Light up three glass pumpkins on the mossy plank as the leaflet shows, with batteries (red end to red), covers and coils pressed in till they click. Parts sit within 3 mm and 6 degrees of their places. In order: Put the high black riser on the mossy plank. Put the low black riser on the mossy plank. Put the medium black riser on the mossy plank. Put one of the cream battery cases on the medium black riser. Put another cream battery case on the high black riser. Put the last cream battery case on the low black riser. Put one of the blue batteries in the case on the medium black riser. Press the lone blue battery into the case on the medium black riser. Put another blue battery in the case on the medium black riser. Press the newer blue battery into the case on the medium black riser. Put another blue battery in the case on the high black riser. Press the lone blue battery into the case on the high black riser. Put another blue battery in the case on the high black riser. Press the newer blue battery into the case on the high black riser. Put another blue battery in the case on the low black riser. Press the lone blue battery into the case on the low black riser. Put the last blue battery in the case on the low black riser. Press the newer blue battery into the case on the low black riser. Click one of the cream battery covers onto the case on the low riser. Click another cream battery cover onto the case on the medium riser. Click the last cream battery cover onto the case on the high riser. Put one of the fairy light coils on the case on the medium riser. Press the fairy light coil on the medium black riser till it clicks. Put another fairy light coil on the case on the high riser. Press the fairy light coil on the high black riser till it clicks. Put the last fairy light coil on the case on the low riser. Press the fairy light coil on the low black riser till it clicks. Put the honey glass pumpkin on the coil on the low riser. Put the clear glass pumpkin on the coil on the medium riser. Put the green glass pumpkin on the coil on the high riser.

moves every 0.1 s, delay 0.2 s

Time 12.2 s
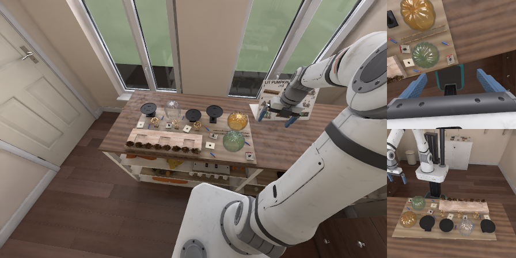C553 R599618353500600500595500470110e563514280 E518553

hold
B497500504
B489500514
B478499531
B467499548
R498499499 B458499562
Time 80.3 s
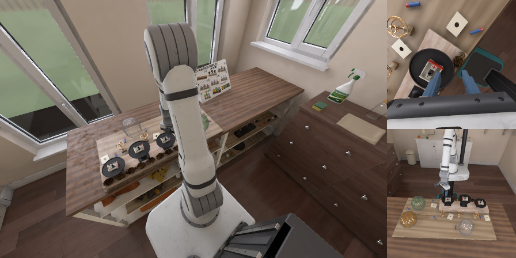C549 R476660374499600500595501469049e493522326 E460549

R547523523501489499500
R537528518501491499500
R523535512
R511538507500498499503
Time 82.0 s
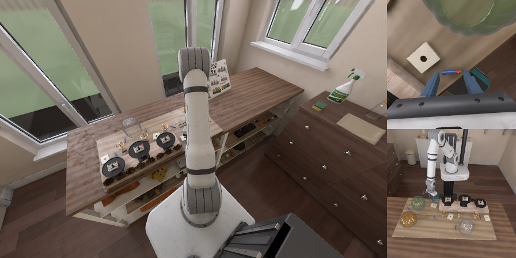C549 R502688386500600500599500489052e505541355 E460549

hold
hold
R500500500500500500480
hold
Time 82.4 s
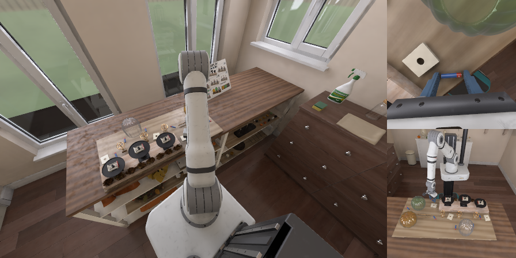C549 R502691386500600500599500489052e505544357 E460549

hold
hold
hold
hold
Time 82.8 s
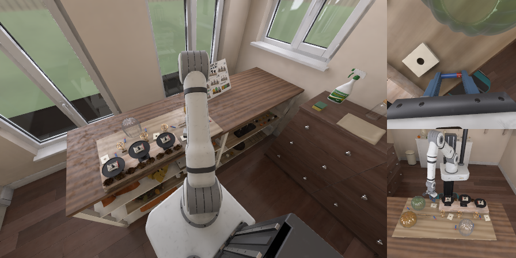C549 R502691386500600500599500489043e505544357 E460549

R499490500
R497480499500499500500
R491472498500496500500
R483468497500493500500
R473463496500489500500
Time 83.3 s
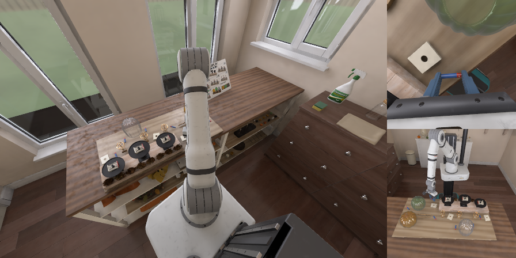C549 R501686386500600500600500490043e505541354 E460549

R465459494500485500500
R457459493499481500500
R451462492499478500500
R449470491499477500500
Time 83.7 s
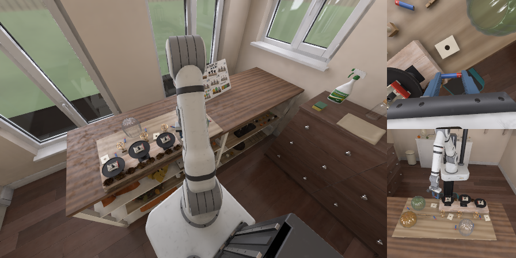C549 R489670384500600501600500508043e500531342 E460549

R449477491500478501500
R456484493500481501500
R465491495500485501500
R475502497500489500500
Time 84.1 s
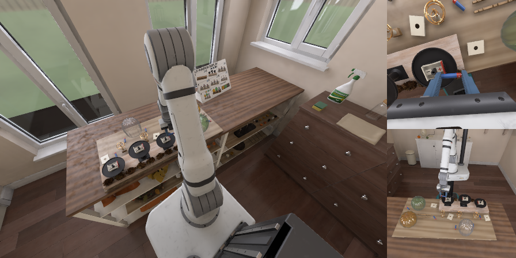C549 R468658380500600500592500540043e492525330 E460549

R484512497500493500500
R492516499
R498514500
R500508500
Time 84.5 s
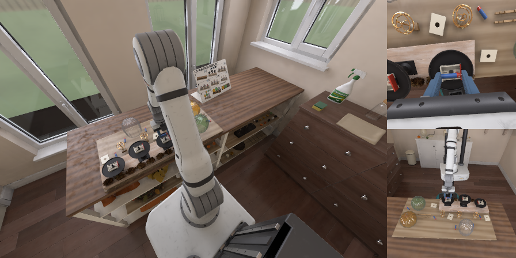C549 R458660379500600500585499552043e486526329 E460549

hold
hold
R500499500
hold
hold
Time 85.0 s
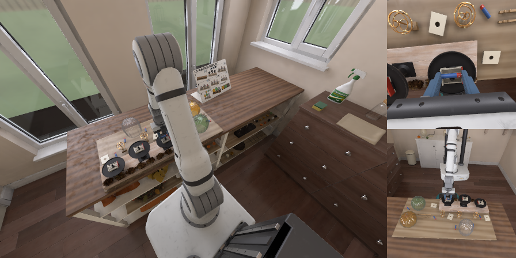C549 R458663379500600500585500552043e484528332 E460549

R500502501499499500500
R500504501
R500505501
R500505500
hold
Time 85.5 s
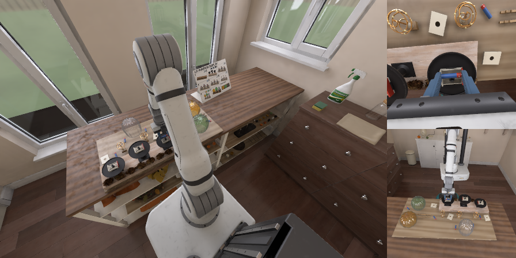C549 R458664379500600499585500553043e484528332 E460549

hold
hold
R500500499500500500510
R500500500500500500507
hold
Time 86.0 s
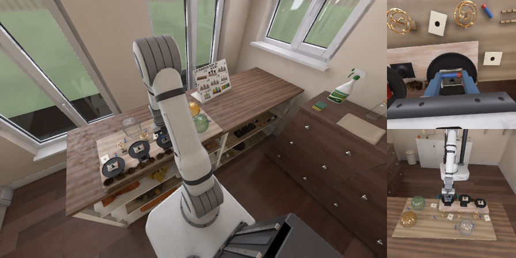C549 R458665379500600500585500553043e484529333 E460549

hold
hold
hold
R500496500
R500493500500500500470
